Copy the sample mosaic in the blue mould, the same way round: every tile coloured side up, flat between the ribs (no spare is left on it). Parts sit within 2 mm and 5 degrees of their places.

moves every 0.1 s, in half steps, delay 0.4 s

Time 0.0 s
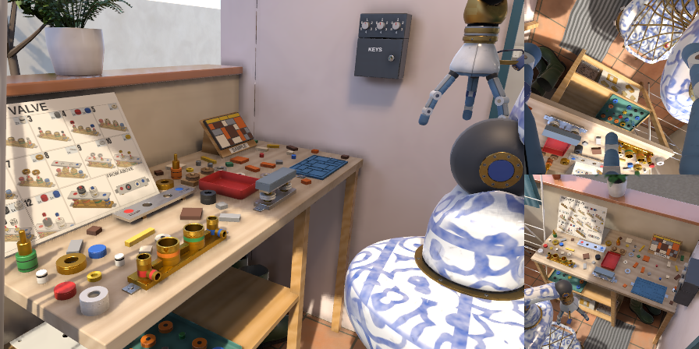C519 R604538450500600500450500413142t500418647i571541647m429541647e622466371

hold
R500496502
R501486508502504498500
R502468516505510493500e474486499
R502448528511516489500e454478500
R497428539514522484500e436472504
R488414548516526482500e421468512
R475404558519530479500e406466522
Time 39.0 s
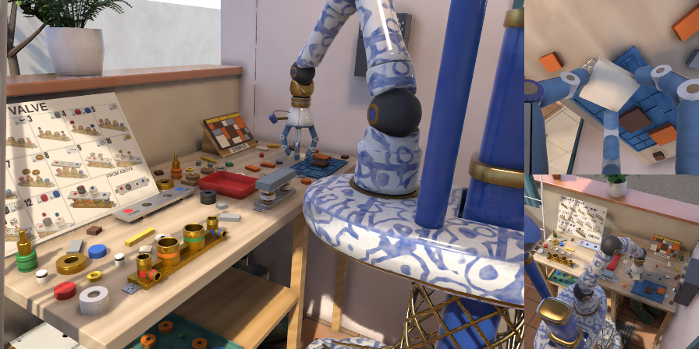C519 R533589554500600500525500597053t500466646i531517646m470516646e560467505

R506512499500502498500
hold
hold
R496502503500498500500
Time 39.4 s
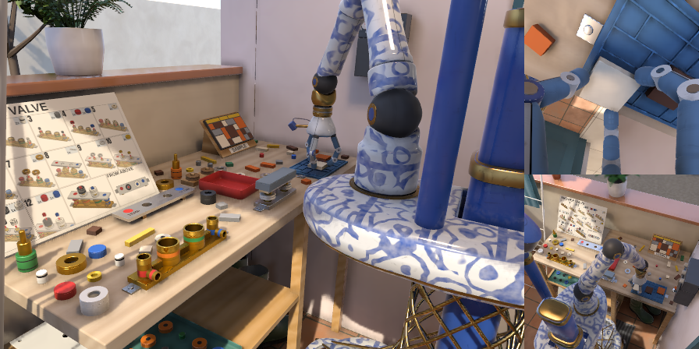C519 R547596553500600499552501585053t500466646i531517646m470516646e565467507

R494504503500496500500
R496508501
R498514500
R500514500
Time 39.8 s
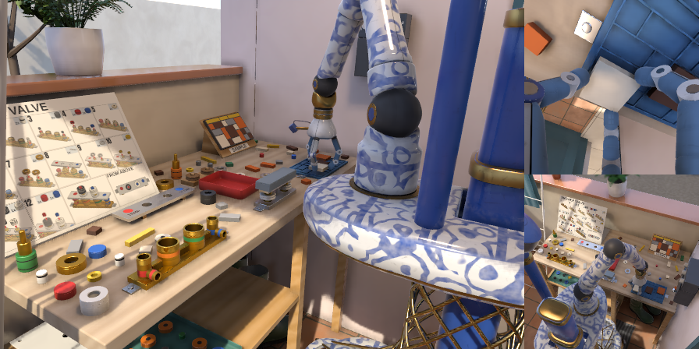C519 R548597553500600500553500585053t500466646i531518646m470516646e565468508

R500510500
hold
hold
hold
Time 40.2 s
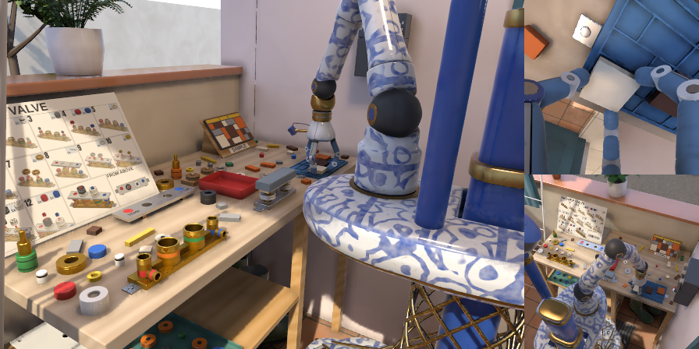C519 R547599553500600500551500586053t500466646i531518646m470516646e564469510

R500500500t500502499i495498499m505499499
Rt500499500i499500500m501500500
Ri501500500m499500500
Rt500498500i501501500m499501500
Rt500498500i502501500m498501500
Rt500497500i502502500m498502500
Rt500498500i502502500
Ri502502500m499501500
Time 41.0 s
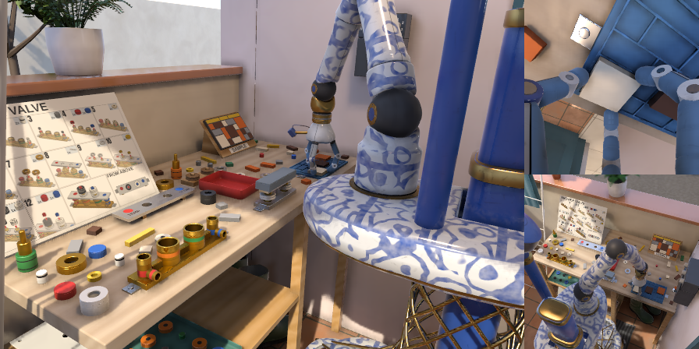C519 R547600553500600500551500586055t500465646i532518647m469517646e563470511

Ri502502500
Ri502503500
Ri502503500
Ri502503500
Ri502503500
R498486502
R499460508
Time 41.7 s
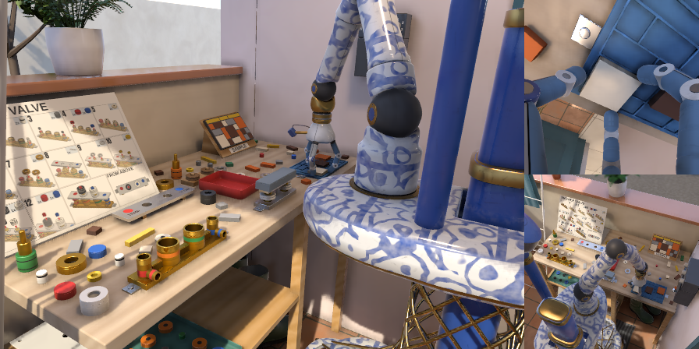C519 R547600553500600500551500586060t500462646i534519646m467519646e564470511

R497454521t500499500i500500501
R493470539i499499500m499501500
R491488541500500500500
R495496523i499499500
hold
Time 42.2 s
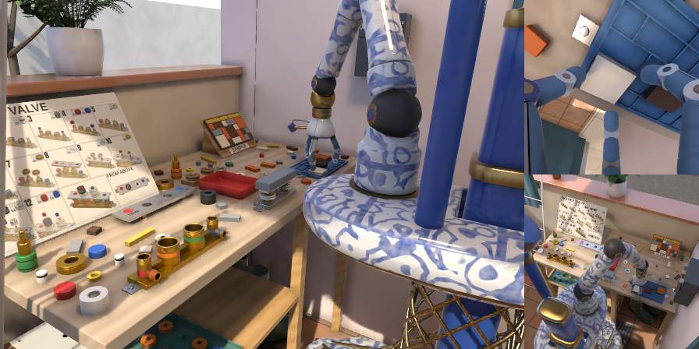C519 R547595554500600500551500586062t500462646i535521646m467519646e564468508

hold
Rt500497501i501501501m498501501
R500500500t500487504i510506503m489506503
Rt500474504i523513503m477514503
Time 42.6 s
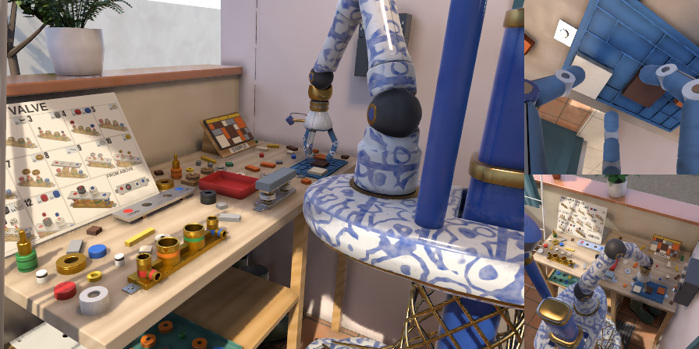C519 R545592561500600500551500586063t500461646i535520646m466519646e564469509

Rt500464500i528516501m472517501
Rt500471497i527515497m473516497
Rt500482496
Rt500492497
Rt500496499i504502499
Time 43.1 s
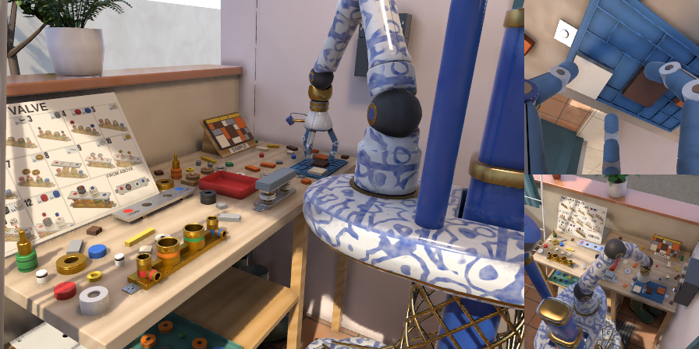C519 R545592561500600500551500586085t500449650i544526649m456525650e564469509

hold
Rt500500501
Rt500501500
R499496508t500508500i495497500m505497500
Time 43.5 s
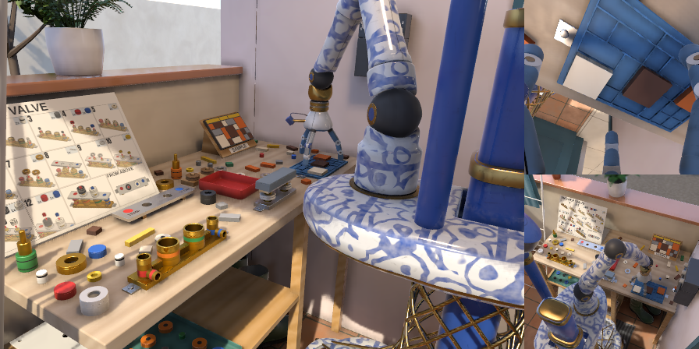C519 R545592561500600500551500586142t500419647i569540647m430540647e564469509

R496486519500504500500t500512500i490494500m510494500
R488484546500514500500t500512500i490494500m510494500
R479490583500528500500t500503500i499500500m501499500
R470498613500542500500t500502501i495497502m505497502
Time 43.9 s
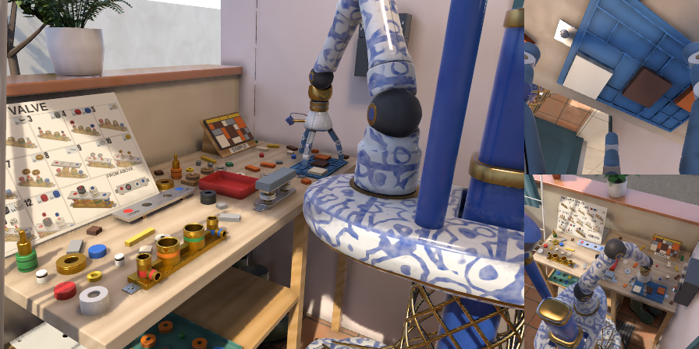C519 R545592561500600500551500586142t500418647i571541647m430541647e564469509

R470502623502552500500t500498500i497499500m502499500
R468502625502558500500t500501499i497498499m503499499
R468502627502562500500t500503499i499500499m500500499
R468506623502558500500t500503500i499499500m501499500e473594568
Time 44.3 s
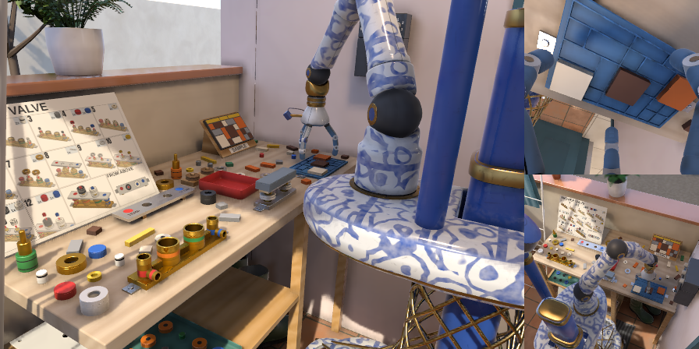C519 R543590570500600500560500580125t500430647i562535647m439535647e562472514

R471512615504548499500t500507501i493496501m507495501
R478520594504534499500t500500501i499499500m501499500
R486528560504518501500t500499499i501501499m498501499
R492526531504508501500t500497499i504502499
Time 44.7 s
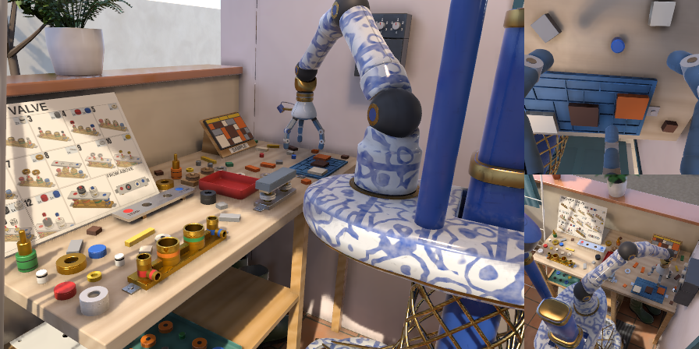C519 R536590596500600498587501549121t500430647i559534647m441534647e555487528

hold
R499502504m499501500
hold
hold
